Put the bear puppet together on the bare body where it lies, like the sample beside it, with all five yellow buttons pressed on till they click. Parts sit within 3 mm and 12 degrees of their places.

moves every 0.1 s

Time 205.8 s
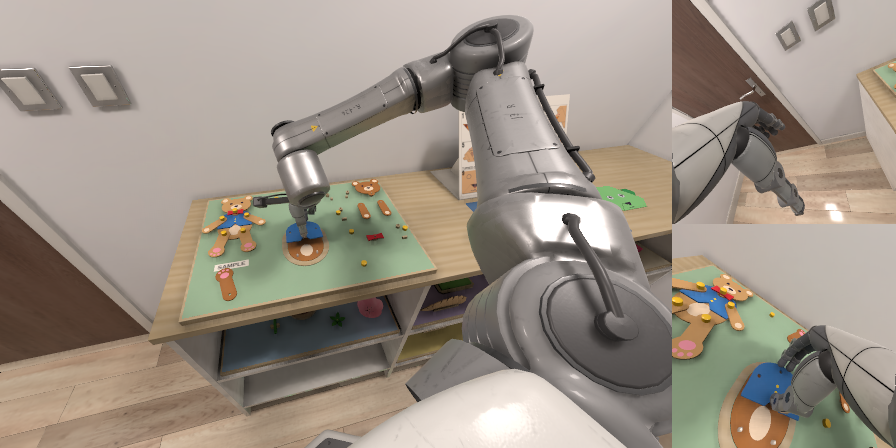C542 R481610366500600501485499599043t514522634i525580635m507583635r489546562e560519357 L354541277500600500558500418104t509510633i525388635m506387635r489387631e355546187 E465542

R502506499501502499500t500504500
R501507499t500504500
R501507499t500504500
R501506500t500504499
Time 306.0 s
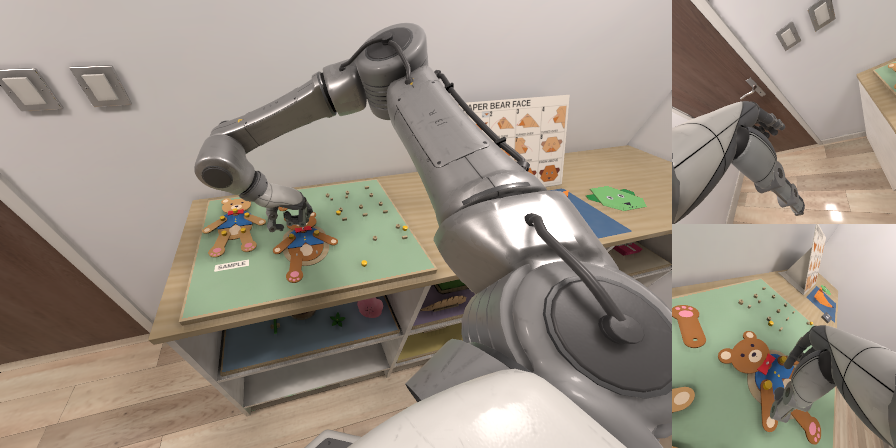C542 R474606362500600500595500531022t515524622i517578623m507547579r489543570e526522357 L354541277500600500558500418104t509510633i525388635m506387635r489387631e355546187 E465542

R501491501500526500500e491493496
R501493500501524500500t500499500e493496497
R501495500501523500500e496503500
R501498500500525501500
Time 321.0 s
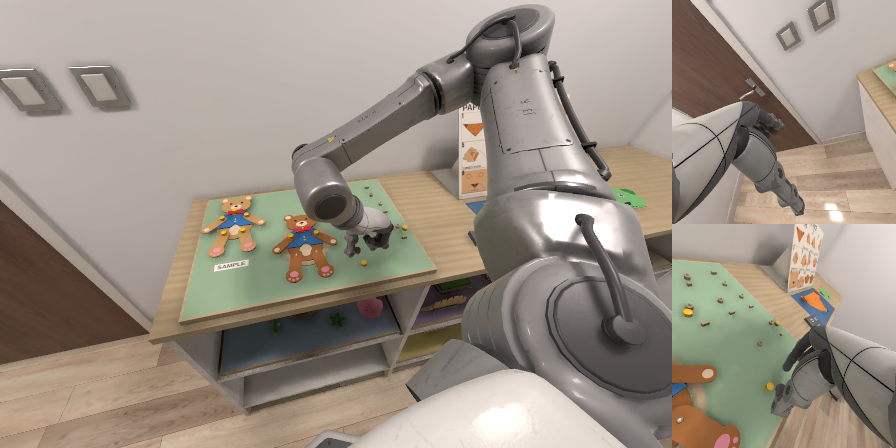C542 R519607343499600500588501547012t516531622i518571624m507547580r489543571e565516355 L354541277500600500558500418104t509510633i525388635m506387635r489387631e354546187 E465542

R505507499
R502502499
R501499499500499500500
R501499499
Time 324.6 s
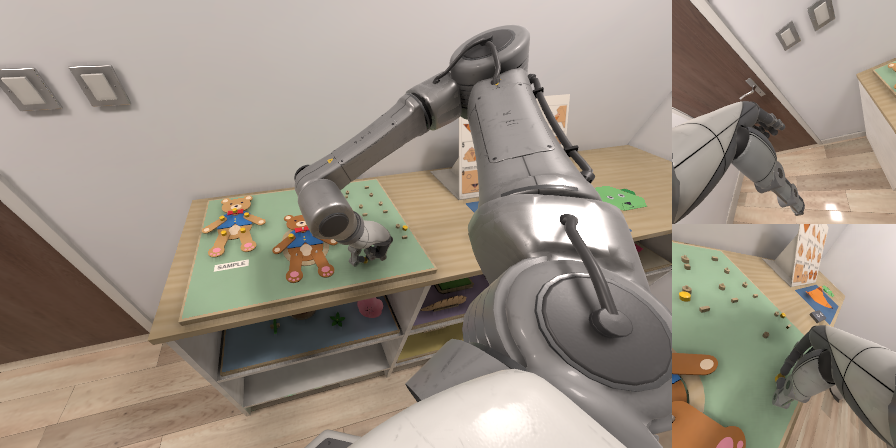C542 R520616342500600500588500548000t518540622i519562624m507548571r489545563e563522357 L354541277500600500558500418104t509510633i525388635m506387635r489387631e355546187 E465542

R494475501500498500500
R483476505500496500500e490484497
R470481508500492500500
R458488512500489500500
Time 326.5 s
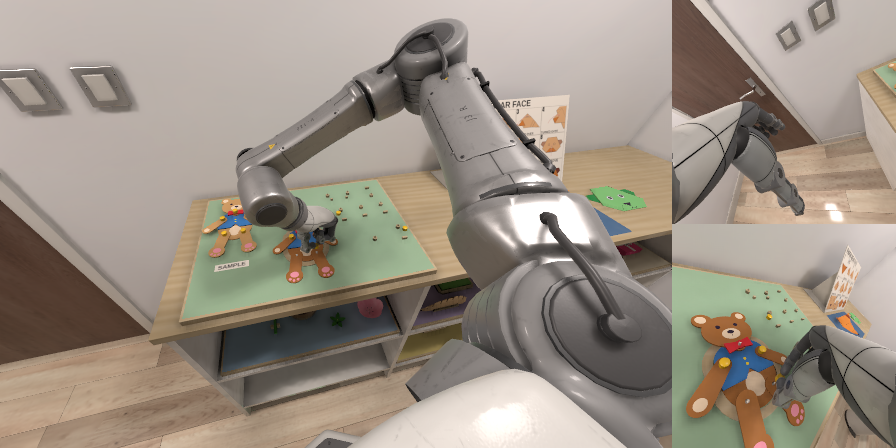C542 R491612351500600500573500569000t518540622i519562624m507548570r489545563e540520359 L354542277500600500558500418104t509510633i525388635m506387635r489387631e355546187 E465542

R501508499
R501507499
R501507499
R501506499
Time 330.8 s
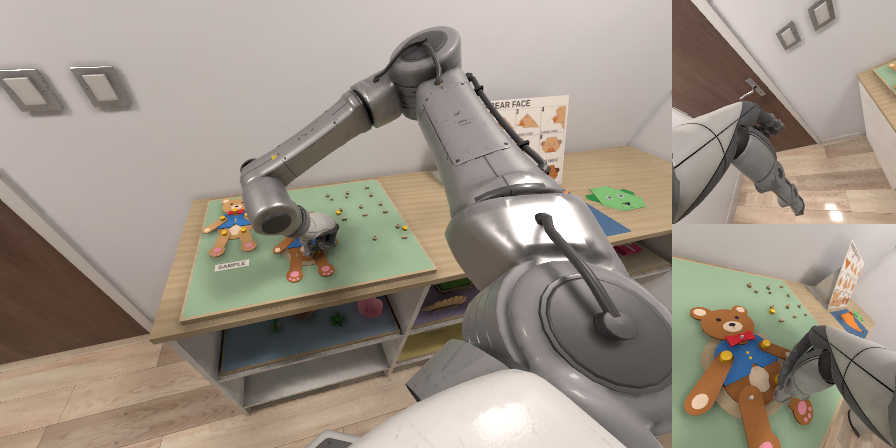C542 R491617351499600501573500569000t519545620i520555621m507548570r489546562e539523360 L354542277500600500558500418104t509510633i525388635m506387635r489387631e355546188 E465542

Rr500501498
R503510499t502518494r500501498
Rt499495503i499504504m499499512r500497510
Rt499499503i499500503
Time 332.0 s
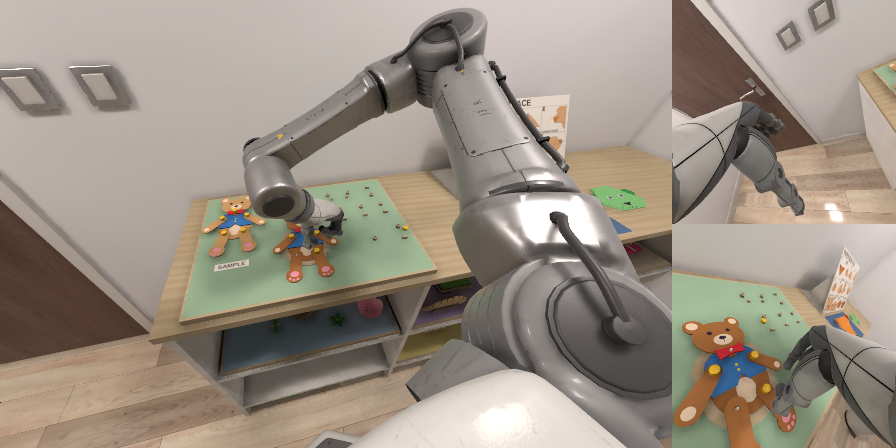C542 R495607352499600500573501569013t517531622i517573624m506547581r489543571e545517358 L354541277500600500558500418104t509510633i525388635m506387635r489387631e355545187 E465542

R539485514501500501500
R550493519i500498500e556493490
R557498522500500500500e562496486
R561499523
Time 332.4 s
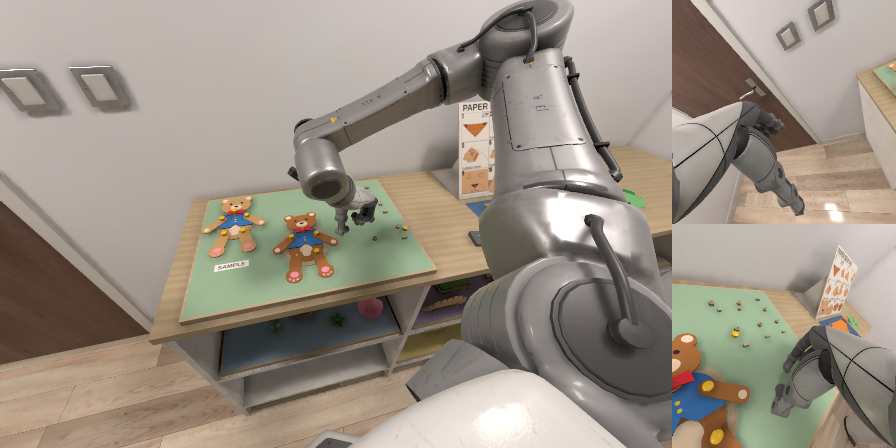C542 R515604360498600500572501569012t516531622i518572624m506547580r489543571e569514353 L354542277500600500558500418104t509510633i525388635m506387635r489387631e355546187 E465542

R562500523500500499500
R560500522
R557500521500500499500
R551502519
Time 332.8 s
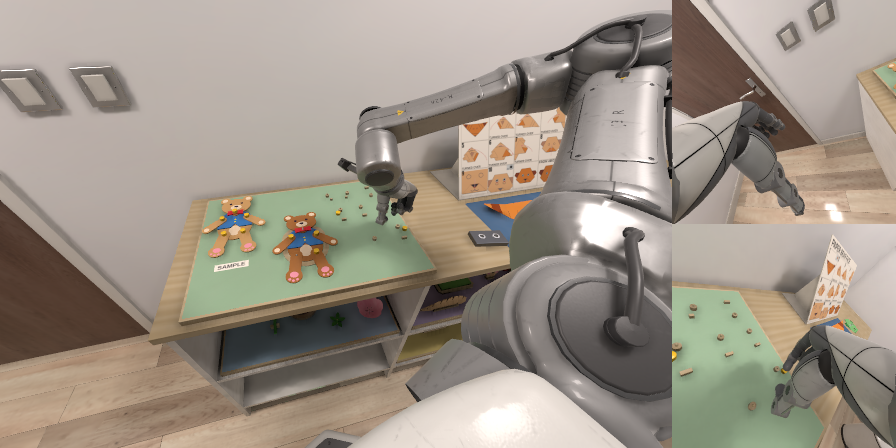C542 R540605369499600499572501569012t516531622i518572624m506547580r489543571e596517342 L354542277500600500558500418104t509510633i525388635m506387635r489387631e354546187 E465542

R542505515
R530508511
R519509507
R510507503
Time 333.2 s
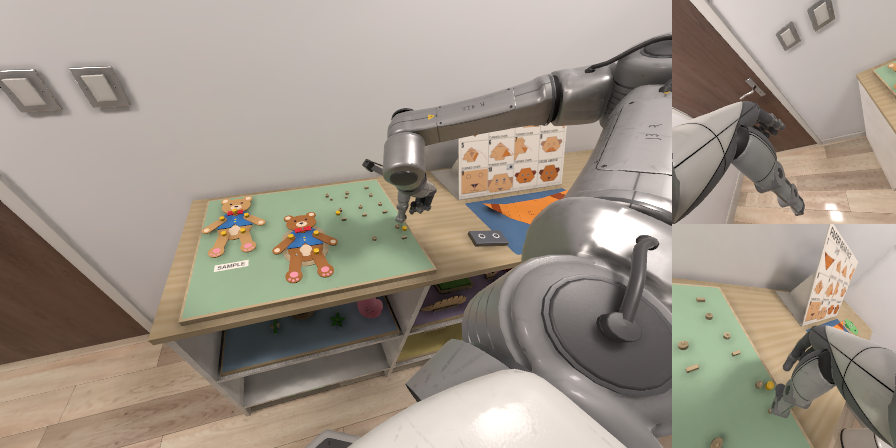C542 R551608374499600500572501569012t516531622i518572624m506547580r489543571e607520334 L354542277500600500558500418104t509510633i525388635m506387635r489387631e354546187 E465542

R504503501
hold
hold
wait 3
R499499498
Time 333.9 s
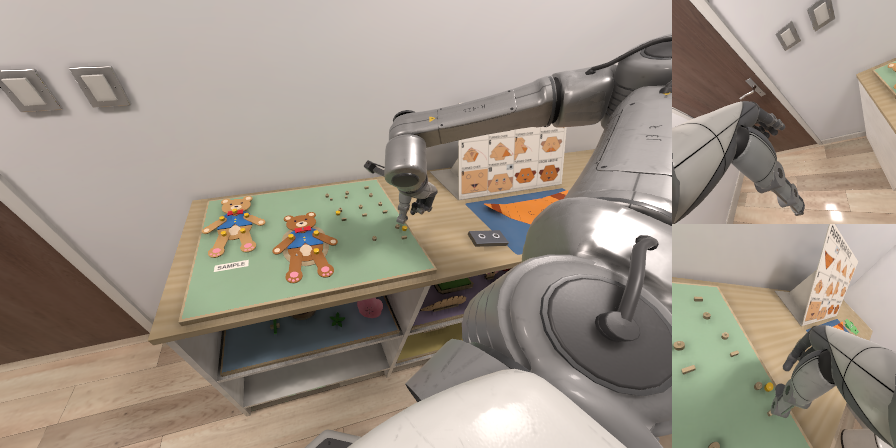C542 R552609374499600500572501569012t516531622i518572624m506547580r489543571e608520334 L354542277500600500558500418104t509510633i525388635m506387635r489387631e354546187 E465542

hold
hold
hold
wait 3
R500505499t500503501i500496500
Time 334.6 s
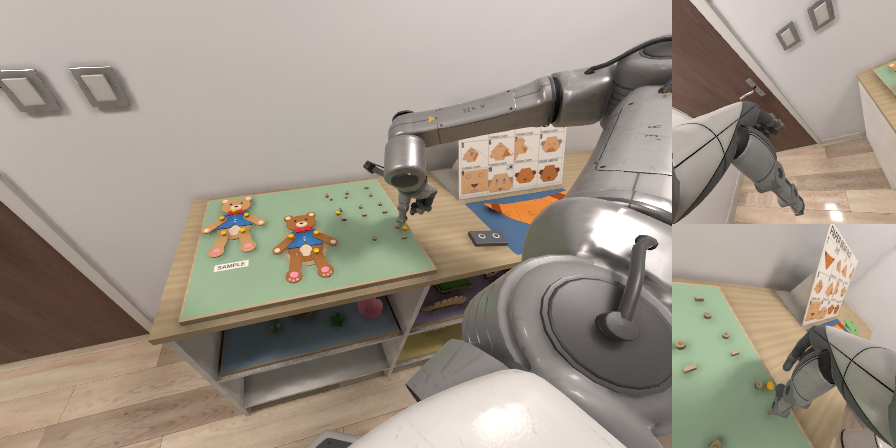C542 R551609374499600500572501569012t516531622i518571624m506547580r489543571e607520334 L354542277500600500558500418104t509510633i525388635m506387635r489387631e354546187 E465542

R501510499500500499500t500502500i500497499m500500499r500500499
R501513500t500504499i501495498m500500497r500500497
R501513500t500501500i500499500m500501500r500501500
R500512499t500503499i500497499m500501500r500501500e491499507
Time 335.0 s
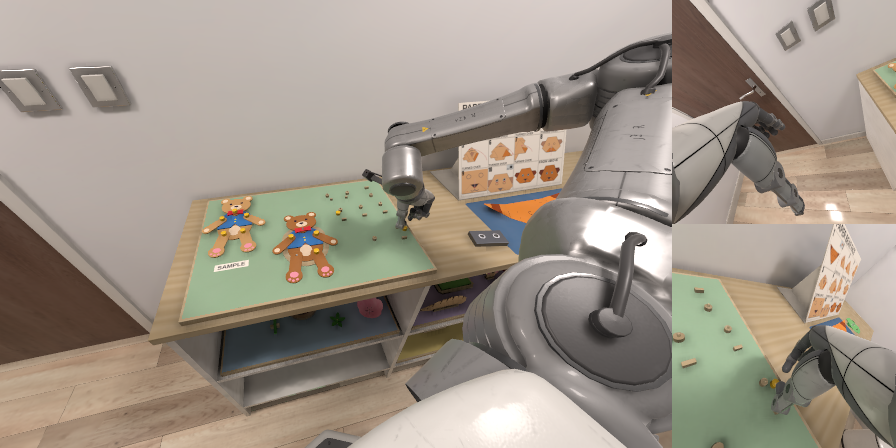C542 R551615374500600500572500569007t517534622i518568623m507547579r489544570e605521336 L354542277500600500558500418104t509510633i525388635m506387635r489387631e354546187 E465542

R500511499500501500500t500500501i500500501m500500502r500500502
R500509499
R501508499
R501505499
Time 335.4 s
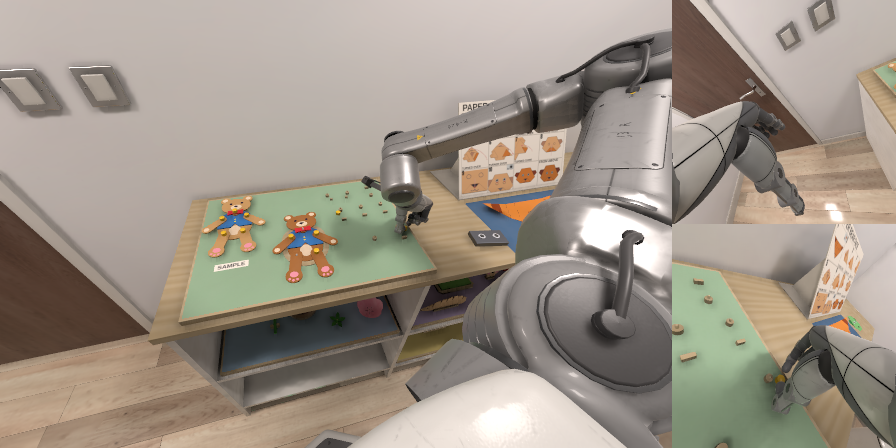C542 R551619374500600500573500568007t517534623i518568624m507547580r489543572e603521338 L354541277500600500558500418104t509510633i525388635m506387635r489387631e354546187 E465542

hold
hold
Rt500503500i500498500
Rt501506500i500494500
hold
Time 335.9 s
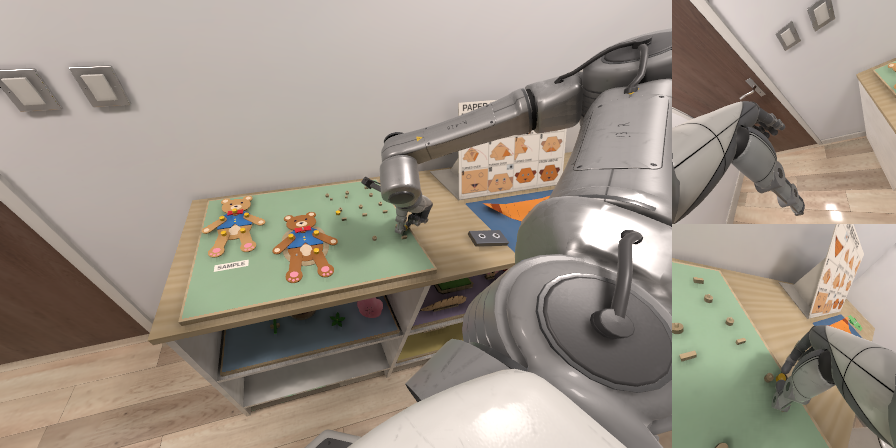C542 R551619374500600500573500568002t518538623i518565624m507547580r489543572e603521338 L354541277500600500558500418104t509510633i525388635m506387635r489387631e354546187 E465542

Rt501506500i501494500
Rt500502499i500498499
Rt501505498i501495497m500500498r500500498
Rm500500496r500500497
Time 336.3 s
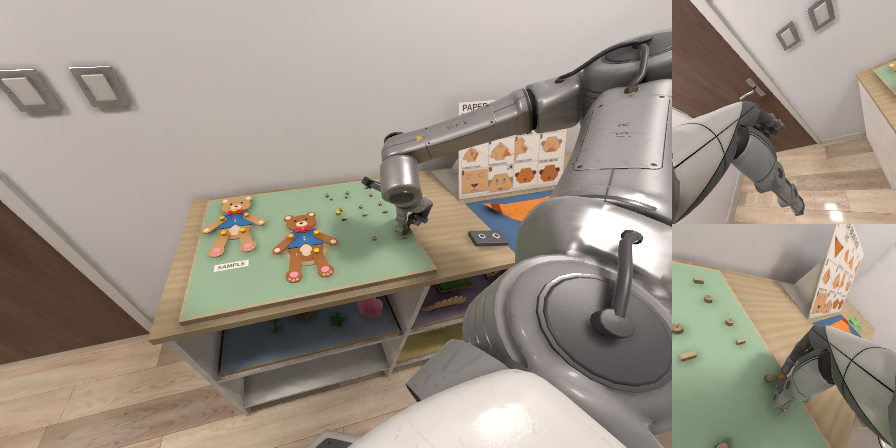C542 R551619374500600500573500568000t518540622i519563624m507547579r489544570e603521338 L354541277500600500558500418104t509510633i525388635m506387635r489387631e354546187 E465542

Rt501505498i501494497r500500497
Ri500496499m500500497r500500497
Rt500505499m500500497r500500497
Rm500500497r500500497
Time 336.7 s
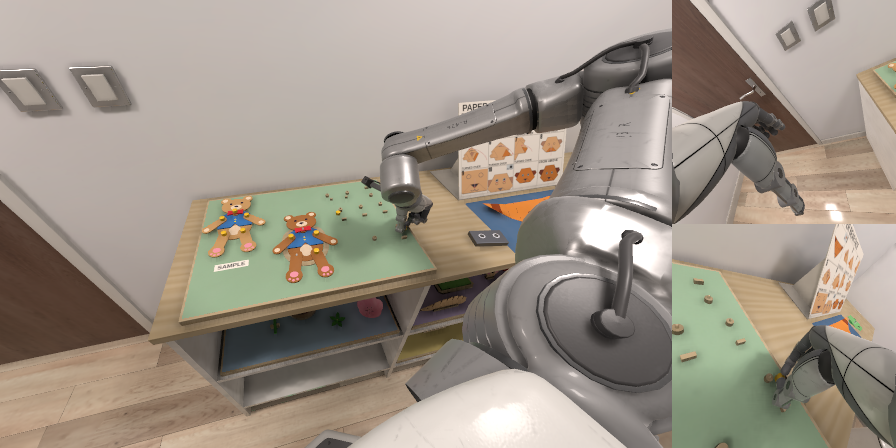C542 R551618374500600500573500568000t518540622i519562623m507547574r489544566e603521339 L354541277500600500558500418104t509510633i525388635m506387635r489387631e354546187 E465542

Rm500500497r500500497
R500497500
R501493500m500501498r500501498
R501487499
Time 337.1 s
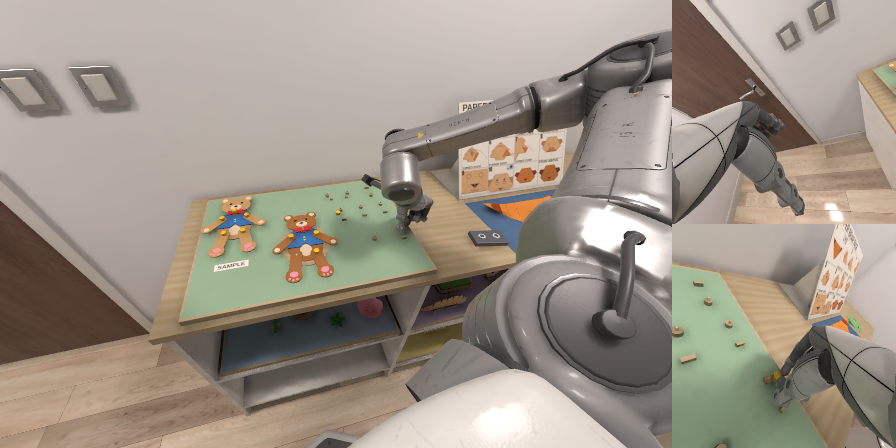C542 R552617374500600500573500568000t518543622i519561623m507548571r489544563e603521338 L354541277500600500558500418104t509510633i525388635m506387635r489387631e354546187 E465542

R499482498t500503499r500501500
R492477496i500498500m500500501
R483475493t500501500m500500502r500500501
R477481492t500501501i500499501m500499509r500499508
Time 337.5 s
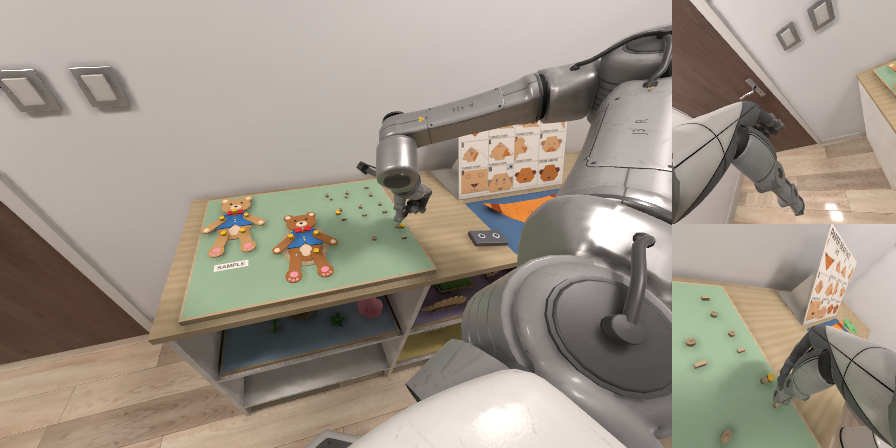C542 R547607372500600500573500568000t519544622i519559623m507547573r489545564e604519337 L354541277500600500558500418104t509510633i525388635m506387635r489387631e354546187 E465542

R485492494t500502501i500496501
Rt500501500i500499500
Rt501505498i501495497m500501499r500500499
Rt501504499i501496498m500500497r500500497
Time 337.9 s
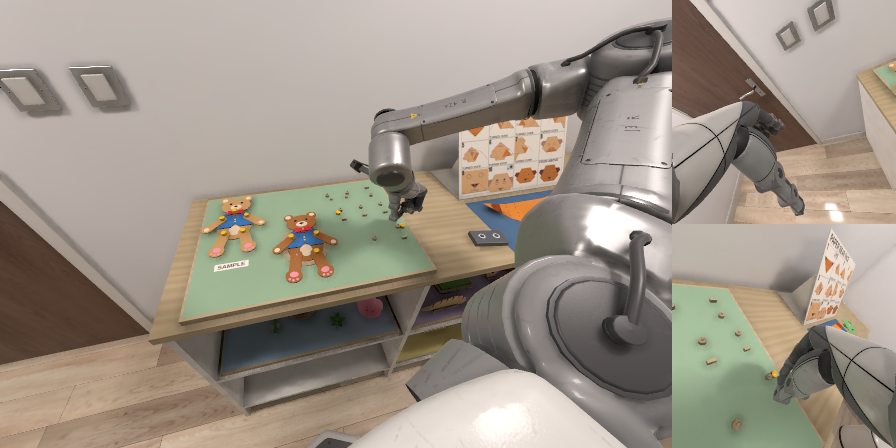C542 R544607371500600500573500568000t519545622i519558623m507547578r489544570e601518338 L354541277500600500558500418104t509510633i525388635m506387635r489387631e354546187 E465542

R502500501500497500500t500501499i500499499m500500498
R505501503500493500500t499494500i499505500m500500501r500500501
R509502506500488500500t498487500i499511500m500500502r500500503
R512502508501485500500t498487500i499512500m500500502
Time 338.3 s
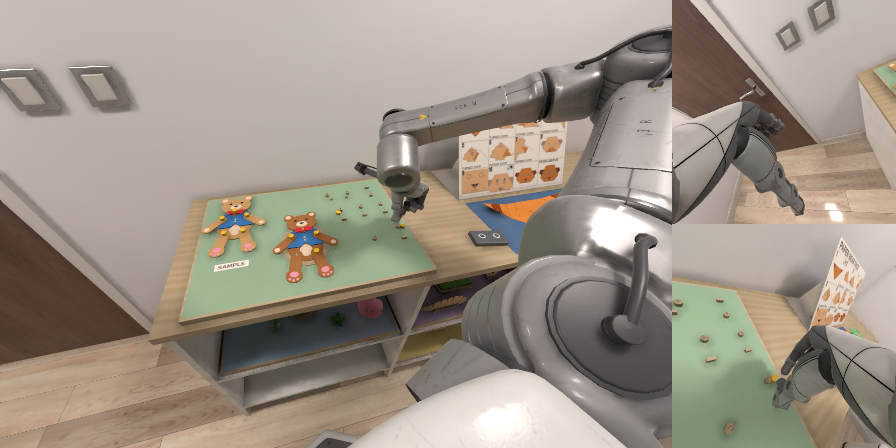C542 R547607374501600500564500577004t517536622i519566624m507547579r489544571e605519336 L354541277500600500558500418104t509510633i525388635m506387635r489387631e354546187 E465542

R512502508501486501500i499508500m500500502
R509502506500489501500
R505501503500493500500
hold
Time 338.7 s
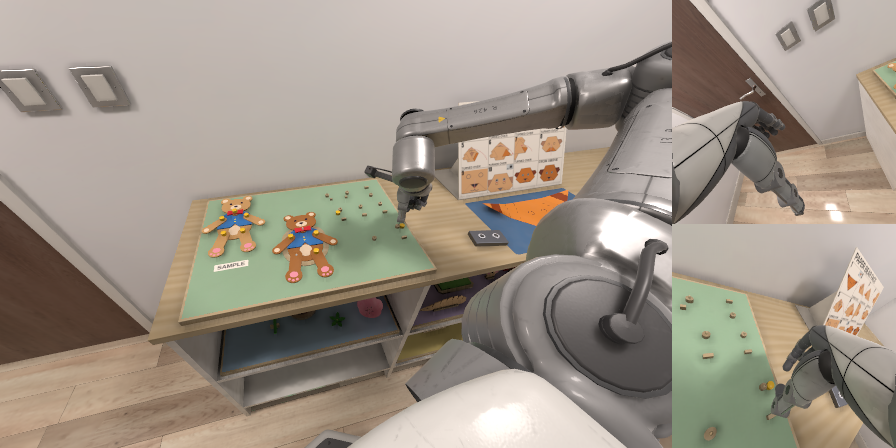C542 R549608376500600500552500585012t516531622i518571624m507547580r489544571e611520331 L354541277500600500558500418104t509510633i525388635m506387635r489387631e354546187 E465542

hold
hold
hold
R501499499
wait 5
R501504500t500503500i500497500
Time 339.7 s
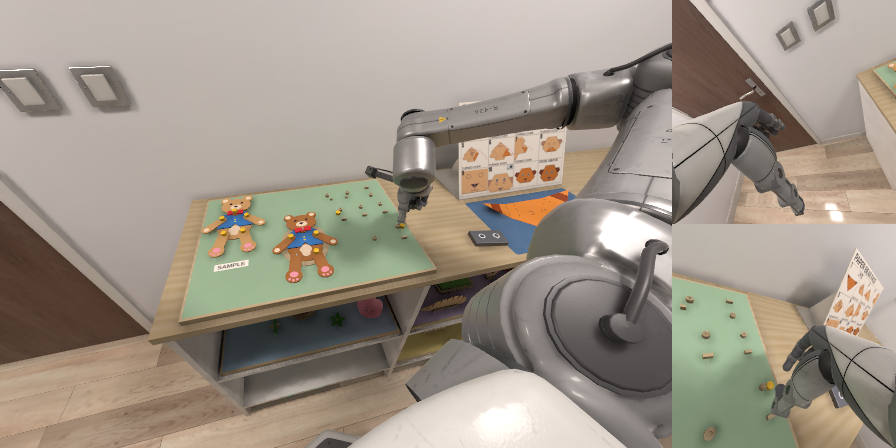C542 R550608376500600500553500585012t516531622i518571624m507547580r489544571e611521330 L354541277500600500558500418104t509510633i525388635m506387635r489387631e354546187 E465542

R501510500i500498499m500500499r500500499
R501513500500500501500t500504499i500496499m500500497r500500497
R501513500t500501500i500498500m499500500r500499500
R501512500t500502500i500498500m499500500r500500501
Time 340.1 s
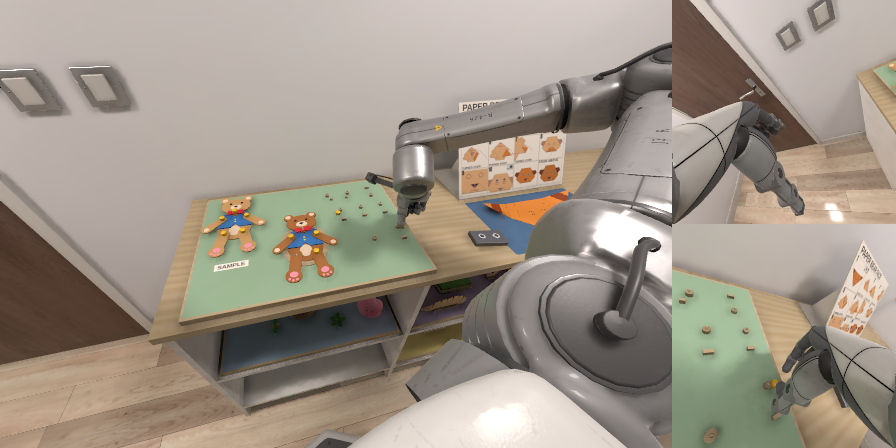C542 R550613376500600500553500585007t517534622i518567623m507547578r489543570e610521332 L354541277500600500558500418104t509510633i525388635m506387635r489387631e354546187 E465542

R501511499t500500501i500500501m500500502
R500510499
R501509499t500499500
R500505499
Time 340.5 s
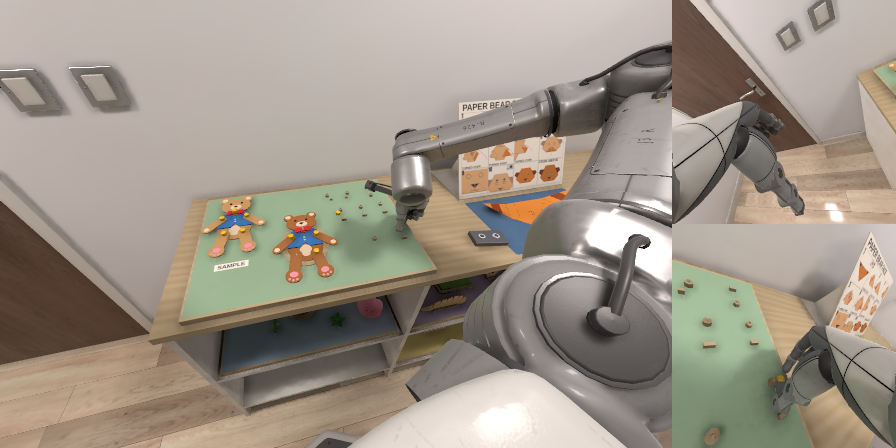C542 R550618377500600500553500585007t517534623i518568624m507547580r489544571e608522334 L354541277500600500558500418104t509510633i525388635m506387635r489387631e354546187 E465542

R500501499
hold
Rt500502500i500498500
Rt501505500i501495500
Ri501494500
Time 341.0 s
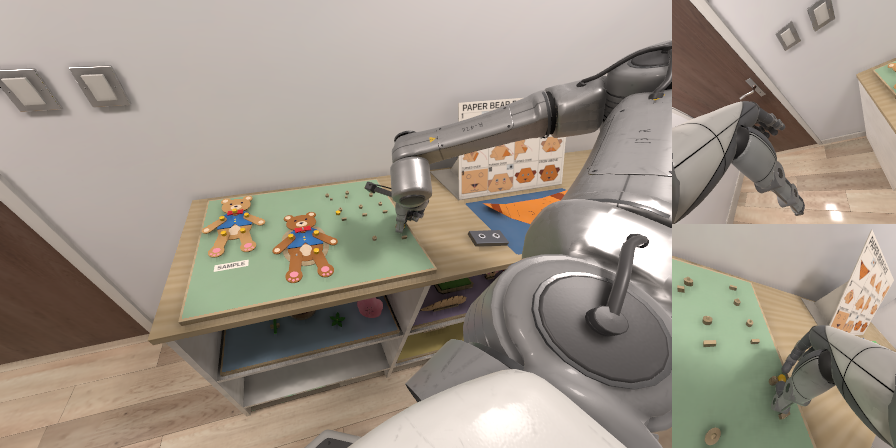C542 R550619377499600500553500585004t517536622i519566624m507547580r489544571e608522334 L354541277500600500558500418104t509510633i525388635m506387635r489387631e354546187 E465542

Rt501505500i501494500
Rt501505500i500494500
Rt500503499i500498498
Rt500505498i500496497m500500497r500500497
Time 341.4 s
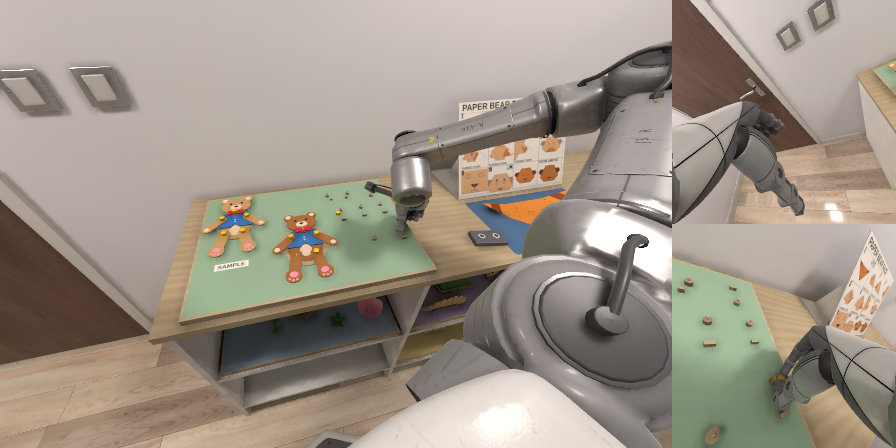C542 R550618377499600500553500585000t517538623i519562625m507547580r489544571e608522334 L354541277500600500558500418104t509510633i525388635m506387635r489387631e354546187 E465542

Ri501496497
Rt501506498i501496499m500500496r500500497
Rm500500497r500500497
Rm500500497r500500497
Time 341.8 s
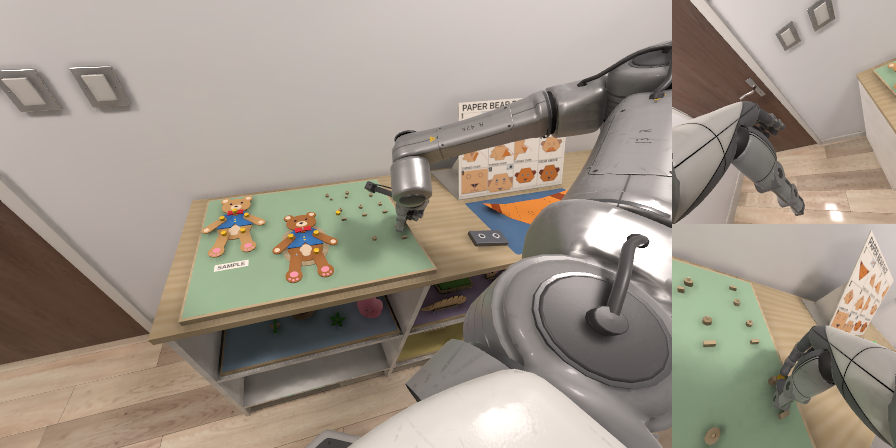C542 R550618377499600500553500585000t518538622i519561624m507547576r489544567e608522334 L354541277500600500558500418104t509510633i525388635m506387635r489387631e354546188 E465542

Rt500506498m500500497r500500497
hold
Rm500500497r500501498
R500497499
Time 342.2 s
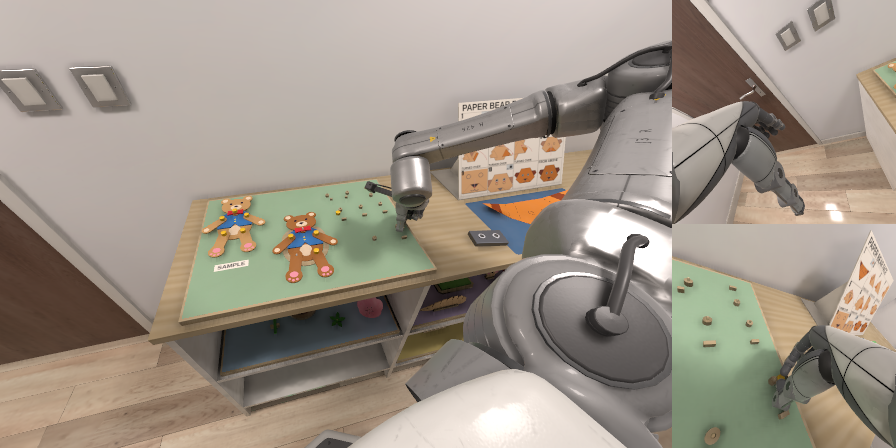C542 R550618377499600500553500585000t518538622i519561624m507547572r489544564e608522334 L354541277500600500558500418104t509510633i525388635m506387635r489387631e354546188 E465542

R500492499
R500486500t500505499m500501499r500501500
R499482499t500503499i500496498m500501500
R493478496t500503499m500500501r500500501
